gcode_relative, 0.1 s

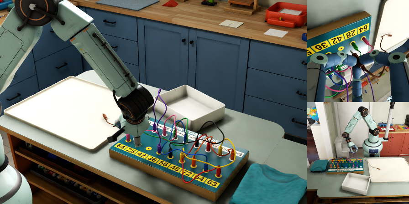R 317 -288 933, 45 41 -79, 50 62 61, 10, tips 0 -11 130, 13 5 131, -13 5 131. Base. Camera -552 -984 1669, 71 50 -49, 57 -82 -2

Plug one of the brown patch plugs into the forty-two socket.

G91 G1 X3.7 Y-7.5 Z-10.6 A1.6 B-0.4 C-0.3 S0.0
M100 (index) 1.0 1.0 0.1
M100 (middle) -1.0 0.0 0.1
